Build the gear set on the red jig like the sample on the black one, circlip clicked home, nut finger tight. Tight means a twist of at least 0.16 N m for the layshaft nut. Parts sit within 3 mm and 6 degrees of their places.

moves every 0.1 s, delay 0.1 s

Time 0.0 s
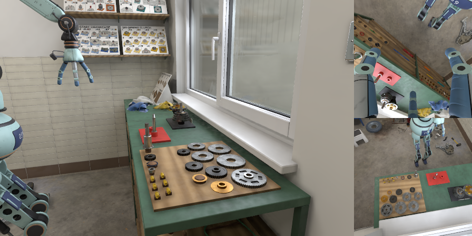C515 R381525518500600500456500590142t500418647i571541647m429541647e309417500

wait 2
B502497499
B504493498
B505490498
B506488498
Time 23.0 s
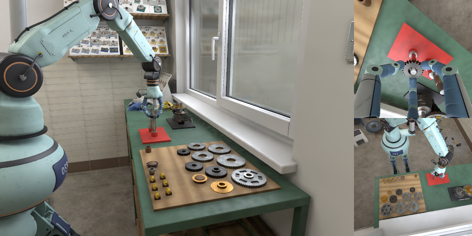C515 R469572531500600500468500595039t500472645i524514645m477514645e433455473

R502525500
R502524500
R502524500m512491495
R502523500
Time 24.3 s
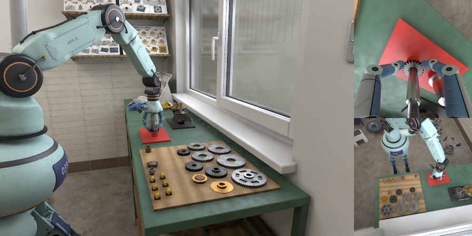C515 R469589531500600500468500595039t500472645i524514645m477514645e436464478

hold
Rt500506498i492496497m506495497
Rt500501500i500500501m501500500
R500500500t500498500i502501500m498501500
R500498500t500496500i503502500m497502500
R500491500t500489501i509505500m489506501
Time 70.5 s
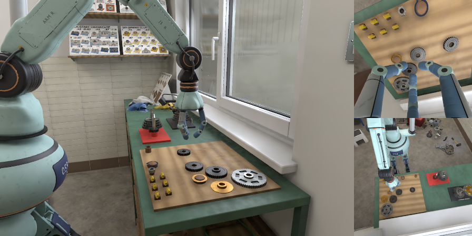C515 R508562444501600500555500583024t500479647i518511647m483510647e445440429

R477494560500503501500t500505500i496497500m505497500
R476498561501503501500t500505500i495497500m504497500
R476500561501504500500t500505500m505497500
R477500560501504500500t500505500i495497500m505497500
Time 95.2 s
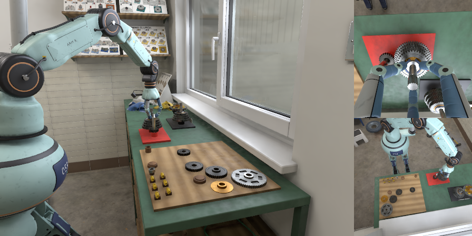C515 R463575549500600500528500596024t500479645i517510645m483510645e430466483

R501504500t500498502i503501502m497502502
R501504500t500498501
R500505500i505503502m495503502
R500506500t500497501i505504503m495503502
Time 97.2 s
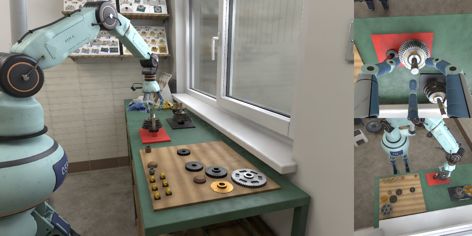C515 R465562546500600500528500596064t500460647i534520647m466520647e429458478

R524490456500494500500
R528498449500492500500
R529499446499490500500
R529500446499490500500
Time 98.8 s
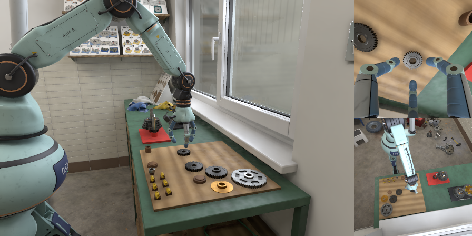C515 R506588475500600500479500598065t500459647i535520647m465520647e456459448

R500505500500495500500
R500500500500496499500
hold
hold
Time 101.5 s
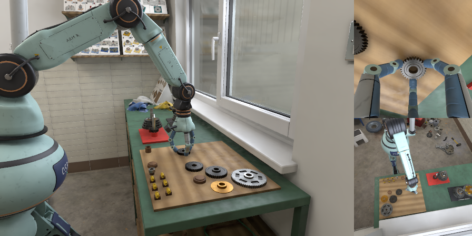C515 R506594476500600500473500596048t500468646i529517646m473516646e458463449

R497460505
R490452514
R483450524500499501500
R477459535
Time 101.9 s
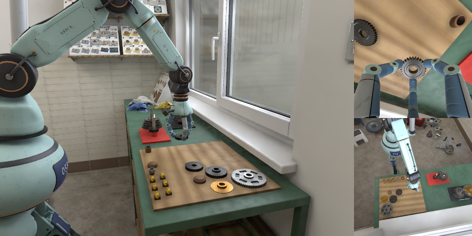C515 R502574482500600500473500596048t500468646i529517646m473516646e448450448

R472468544
R468478550500499500500
R466487552
R466493553
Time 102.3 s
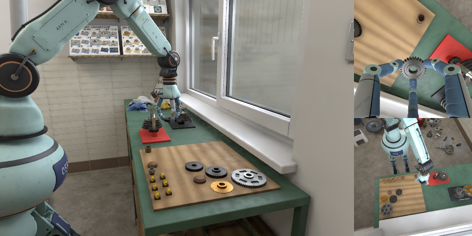C515 R488564502501600500472500596048t500468646i529517646m473516646e439445456

R466497553500499501500
R466499551
R469500547
R477499536
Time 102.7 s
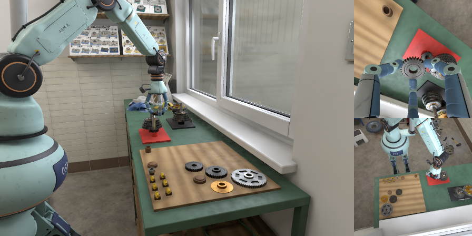C515 R474563522500600499471501596048t500468646i529517646m473516646e434448464

R484500525
R492500513
R497500504
R500499500501499500500
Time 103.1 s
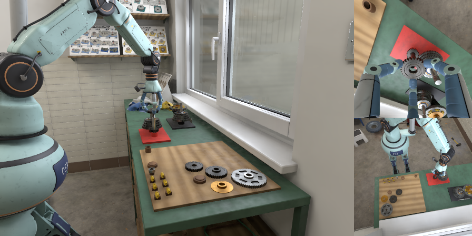C515 R468564531500600499471501596048t500468646i529517646m473516646e430450470

hold
hold
R501505500
R502511500500499500500
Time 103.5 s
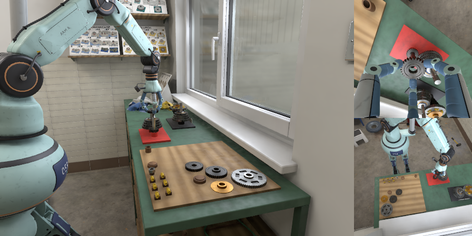C515 R468564531500600500470500595048t500468646i529517646m473516646e431451470

R502512499
R501511499500499500500
R500509500
R500509500
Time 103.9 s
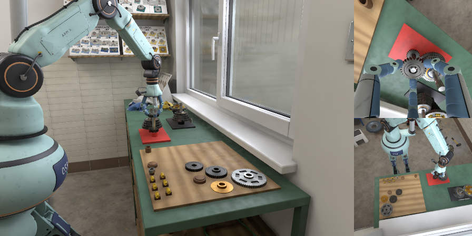C515 R469569531500600500469500595048t500468646i529517646m473516646e432453471

R500514500
R500521500
R500525500
R500526500
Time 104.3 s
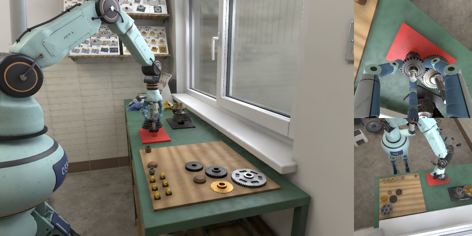C515 R469578531500600500469500595048t500468646i529517646m473516646e434458474

R500523500
R500517500
R500509500
hold
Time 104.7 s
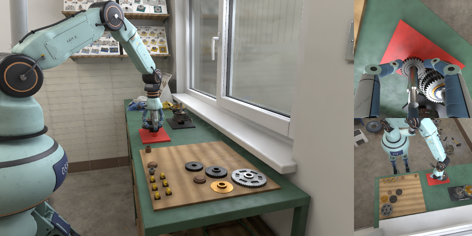C515 R469586531500600500469500595048t500468646i529517646m473516646e435463477

hold
Rt500507498i491494497m509495497
Rt500499500i500500501m501500500
R500499500t500498500i502501500m498501500
R500497500t500496500i503502500m497502500
R500491500t500490500i509505500m490506500
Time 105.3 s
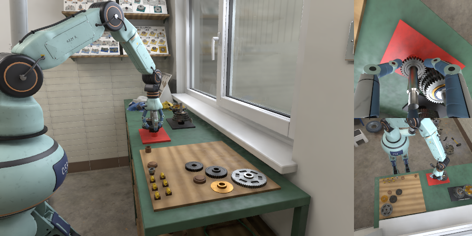C515 R469585531500600500469500595054t500465646i531518646m471517646e435462477

R500481500t500489500i510506500m489506500
R500466500t500493500i506504500
R500454499t500497500m496502500
R503452492
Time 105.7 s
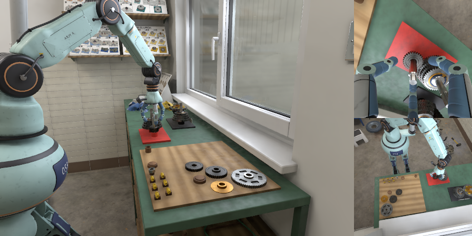C515 R469571531500600500469500595074t500455646i539523647m461523646e432454472

R507460483
R515476469
R523491456
R527498447
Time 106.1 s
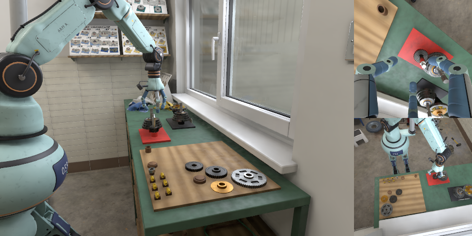C515 R474560521500600500469500595074t500455646i539523647m461523646e431446465

R527499445
R527500445
R528500445
R527500445
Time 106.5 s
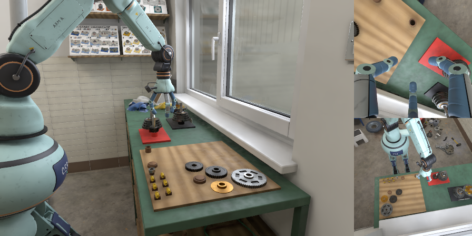C515 R486559497500600501469499595074t500455646i539523647m461523646e436441453

R527500445
R527502444
R527505445
R527510446
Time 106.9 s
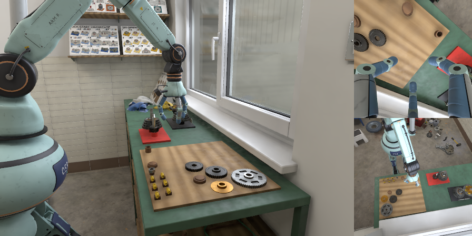C515 R500560470499600501469499595074t500455646i539523647m461523646e442440439

R526515448
R525525452
R522534458
R516543467
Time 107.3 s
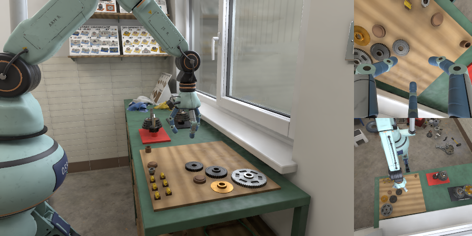C515 R511571449499600501469499595074t500455646i539523647m461523646e452447432

R511547477
R506541489
R503529496
R500514500500503499500
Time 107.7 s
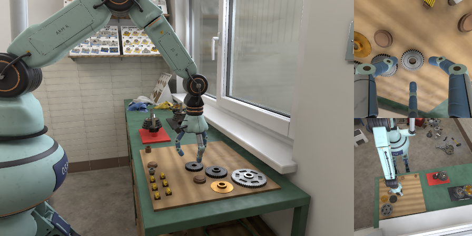C515 R515588442499600500469500595074t500455646i539523647m461523646e461458431

R499504500500505499500
hold
hold
R500510501500501500500
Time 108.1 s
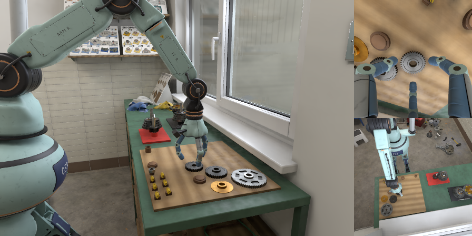C515 R515589442500600500473500596074t500455646i539523647m461523646e461458431

R499519501
R499518500
R500512500
R499506500
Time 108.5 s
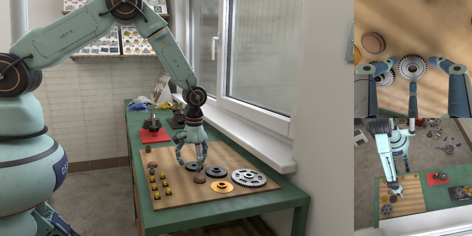C515 R515596442500600500474500597074t500455646i539523647m461523646e464463431

hold
hold
R500502500t500506500i495497500m505497500
Rt500503500i497498500m503498500
Rt500508499i489493499m511494499
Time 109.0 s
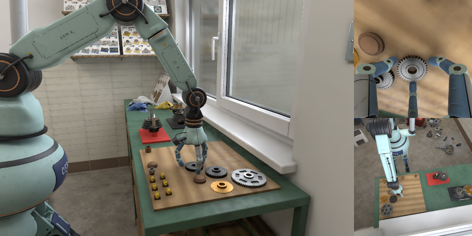C515 R514596443500600500474500597071t500457647i538522646m462522646e464463431

Rt500514497i482489496m517490496
Rt500516497i480488495m519489495
Rt500516496m518489494
hold
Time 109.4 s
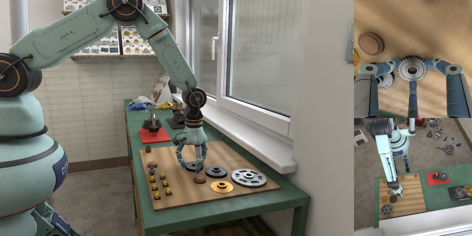C515 R514596443500600500474500597059t500461646i531518646m468519646e464463432

R500502500
Ri484491495
R500501500
R500496500
R500489500
R499476501
R497465504
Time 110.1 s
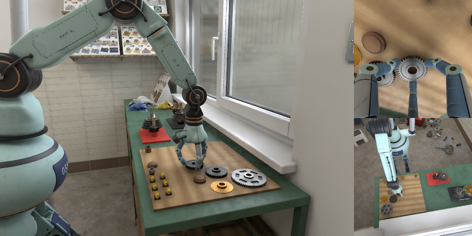C515 R514593443500600500474500597058t500461646i531518646m468519646e463461431

R494455512500499500500m517488494
R490451521
R484457533500498500500
R479466542
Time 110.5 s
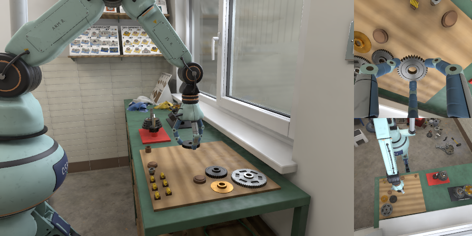C515 R510572451501600500472500596058t500461646i531518646m468519646e451446433

R476475549500498501500
R475483552
R474491553500498501500
R474495553
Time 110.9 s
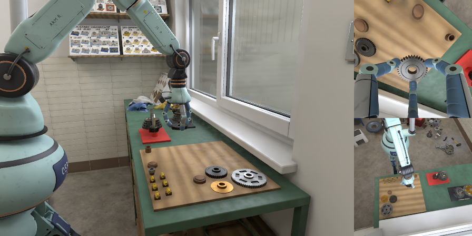C515 R498564473500600500470500595058t500461646i531518646m468519646e443442442

R474497553m516487494
R473499553501498500500
R473499554
R474499553500498501500
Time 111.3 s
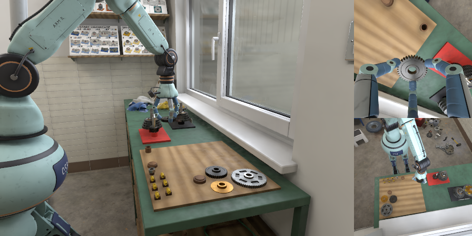C515 R486563496501600500468500595058t500461646i531518646m467518646e437443453

R474500554500498501500
R474500553
R475500550501499500500
R477499547
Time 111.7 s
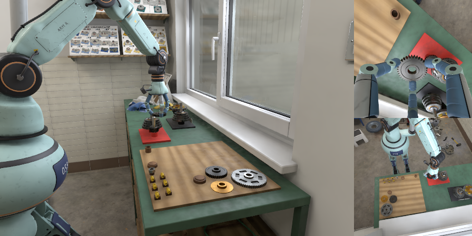C515 R474563519500600499466501594058t500461646i531518646m467518646e433447464

R482499537501499500500
R488500524
R494499511
R498499503
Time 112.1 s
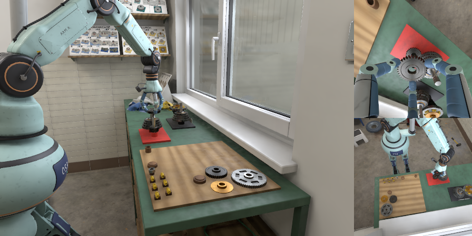C515 R468563531500600500465501594058t500461646i531518646m467518646e430450470

hold
hold
R500505500500501500500
R500511499500503500500
R500512499i486490495
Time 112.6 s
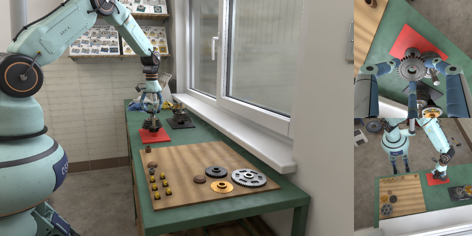C515 R468565531500600500466500594058t500461646i531518646m467518646e431452471

R500510500500502500500
R499509500
R500509500
R500512500
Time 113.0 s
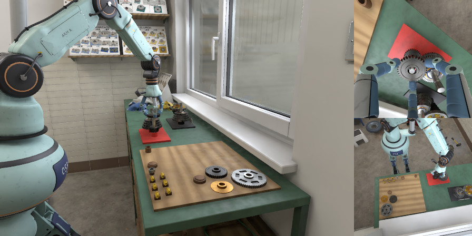C515 R468570531500600500469500595058t500461646i531518646m467518646e432454472

R500517500
R500521500
R500522500
R500518500
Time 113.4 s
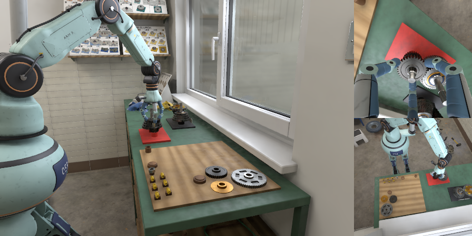C515 R468577531500600500469500595058t500461646i531518646m467518646e433457474

R500513500
R500507500
hold
hold
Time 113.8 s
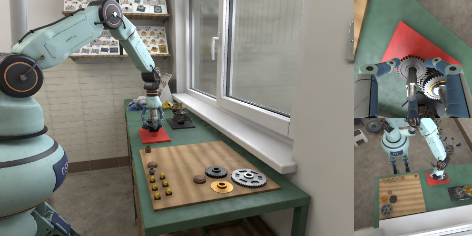C515 R468583531500600500469500595058t500461646i531518646m467518646e435461476

Rt500511497i489493497m513491496
Rt500504499i496498499m504497499
R500499500t500499500i501500500m499500500
R500497500t500497500i503502500m497502500
R500490500t500495500i504502500m496502500
R500480500t500489500i512507500m489507500
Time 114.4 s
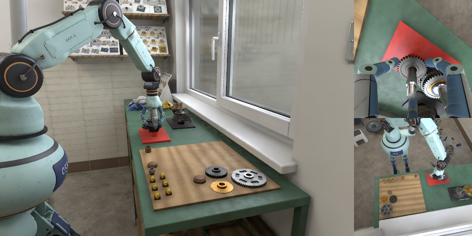C515 R468581531500600500469500595065t500458646i534519646m465520646e434459475

R500466500t500492501i510506501m491506501
R501455498m494504501
R506457488t500499500
R514467477
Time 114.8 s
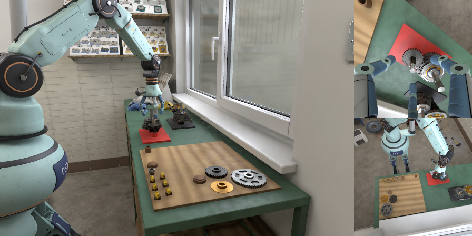C515 R469564529501600500469500595085t500450647i543525647m456525647e431450469

R524483464500499501500
R530495453500498501500
R533499448500497500500
R533500447
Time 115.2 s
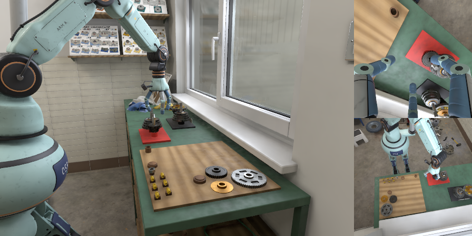C515 R482559510500600501466499594085t500449646i544525647m456525647e435444458

R533500447499498500500
R533500447499497500500
R533500448499497499500
R533500447499497499500
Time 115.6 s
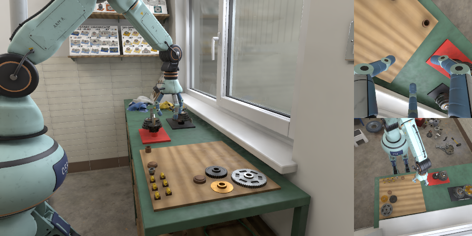C515 R497559487500600501462499593085t500449646i544525647m456525647e441442447

R533500447
R533501447499498500500
R533502448499497500500
R534504447500497499500
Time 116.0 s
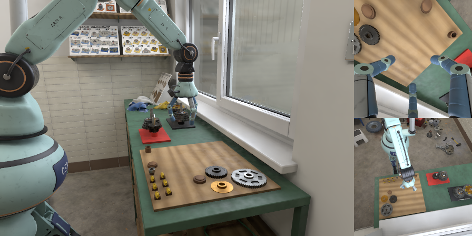C515 R510560467499600500459499591085t500449646i544525647m456525647e446444440

R533509449500497499500
R532515449
R530524453499498499500
R526534459499497499500
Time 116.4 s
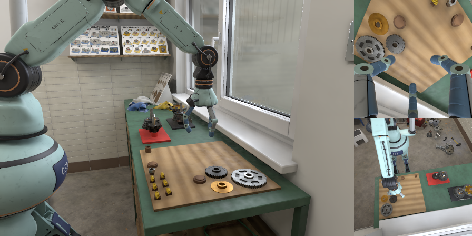C515 R527567442500600501455499589085t500449646i544525647m456525647e457452428

R520543469
R514548479499498499500
R507541490
R503530497500499499500
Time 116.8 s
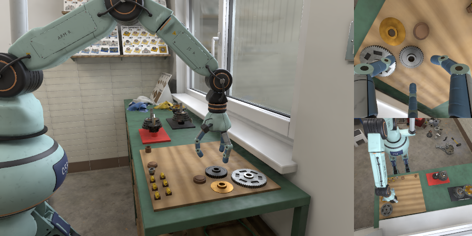C515 R533583432499600500452500588085t500449646i544525647m456525647e465463425

R500515500500497499500
R500505500500495500500
hold
hold
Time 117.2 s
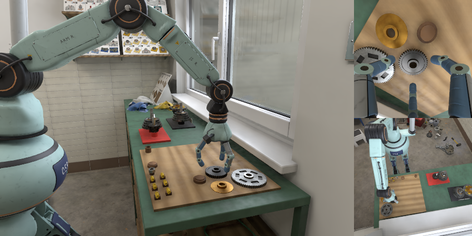C515 R533589432500600500448500585085t500449646i544525647m456525647e468469425

hold
R499509501
R499517500
R500518500
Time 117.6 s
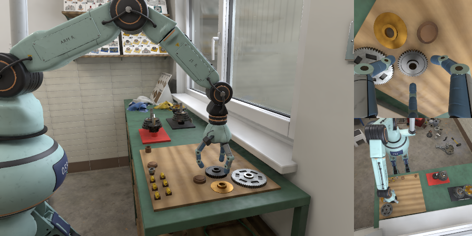C515 R533593432499600500448500585085t500449646i544525647m456525647e469471425

R501512500
R499506500
hold
R500501500
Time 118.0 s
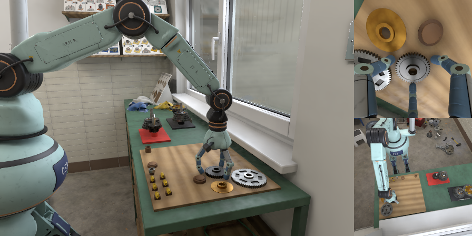C515 R533596432500600500448500585085t500449646i544525647m456525647e470473425

hold
Rt500506500i495497500m505498500
R500502500t500512500i490494500m510495500
Ri490494500
Rt500502500i496498500m504498500
Rt500505498i491495498m508495498
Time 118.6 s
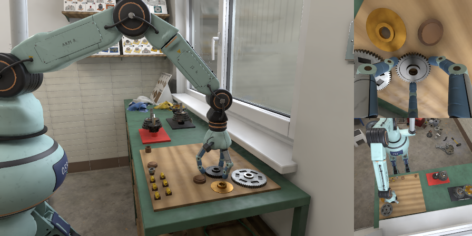C515 R533596432500600500448499585072t500457647i539522647m461522647e470473425

Rt500512497i483490496m516491496
Rt500516496i479488494m520489494
Rt500515497i480488495
Rt500514497
Rm518490495
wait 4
R500501500
R500496500
R500488500
R499474501
